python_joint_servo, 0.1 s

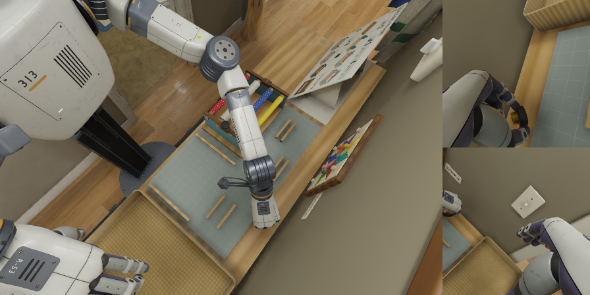R joints 102 63 -67 129 -98 98 -117, 445 -231 436, 0 0 -100, 100 0 0, 96, tips 15 -12 123, 21 106 124, 4 106 125, -13 107 122, -28 104 102. L joints 67 11 -88 57 72 -38 -13, 670 -31 49, 12 6 -99, -53 85 -1, 13, tips 15 -27 124, 15 -67 125, 6 -44 64, -10 -40 57, -21 -40 52. Torso joints 816. Base. Camera 593 -128 802, -18 32 -93, 90 44 -2
right.servo_j([1.788, 1.098, -1.161, 2.245, -1.707, 1.706, -2.043])
right.gripper.move(0.096)
right.move_thumb(0.015, -0.012, 0.123)
right.move_index(0.021, 0.106, 0.124)
right.move_middle(0.004, 0.106, 0.125)
right.move_ring(-0.013, 0.107, 0.122)
right.move_little(-0.028, 0.104, 0.102)
left.servo_j([1.171, 0.188, -1.528, 0.988, 1.262, -0.665, -0.227])
left.gripper.move(0.013)
left.move_thumb(0.015, -0.027, 0.124)
left.move_index(0.015, -0.067, 0.125)
left.move_middle(0.006, -0.044, 0.064)
left.move_ring(-0.010, -0.040, 0.057)
left.move_little(-0.021, -0.040, 0.052)
torso.move(0.816)
base.move(0.000, 0.000, 0.000)

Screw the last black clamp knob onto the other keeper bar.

right.servo_j([1.788, 1.097, -1.161, 2.245, -1.706, 1.707, -2.042])
left.servo_j([1.127, 0.267, -1.385, 0.943, 1.504, -0.755, -0.225])
left.gripper.move(0.000)
left.move_thumb(0.016, -0.037, 0.121)
left.move_index(0.016, -0.056, 0.122)
left.move_middle(0.006, -0.045, 0.063)
left.move_ring(-0.011, -0.042, 0.056)
left.move_little(-0.021, -0.040, 0.051)
